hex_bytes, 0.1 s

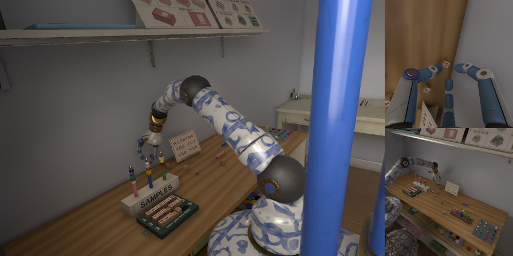R -246 460 982, -36 93 8, -47 -25 84, 30, tips 0 -23 146, 20 11 146, -20 11 147. Base. Camera 546, -3 32 95, 100 9 0

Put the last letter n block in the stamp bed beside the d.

7EE7F78307DB7E9840C92800800800800800800800800800800800800
